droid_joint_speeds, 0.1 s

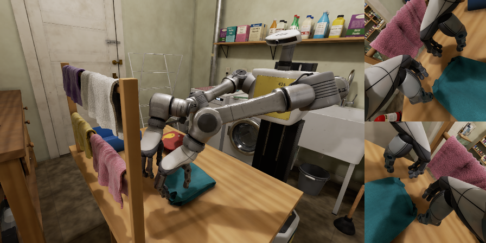R joints 72 16 -39 52 49 -74 12, 843 -64 875, -13 -6 -99, 89 43 -14, 46, tips 14 20 134, 24 82 136, 6 82 135, -11 82 132. L joints 94 27 -100 57 97 -45 27, 841 57 875, -13 6 -99, -90 41 14, 46, tips 13 -20 134, 25 -82 135, 7 -82 135, -11 -82 132. Torso joints 635. Base. Camera 1122 397 1252, -62 -71 -34, -76 65 4

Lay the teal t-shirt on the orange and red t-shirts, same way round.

[0.00, 0.00, 0.00, 0.00, 0.00, 0.00, 0.00, 0.56, 0.000, 0.000, 0.000, 0.000, 0.000, 0.000, 0.000, 0.000, 0.000, 0.000, 0.000, 0.000, 0.00, 0.00, 0.00, 0.00, 0.00, 0.00, 0.00, 0.56, 0.000, 0.000, 0.000, 0.000, 0.000, 0.000, 0.000, 0.000, 0.000, 0.000, 0.000, 0.000, 0.000, 0.000, 0.000, 0.00]
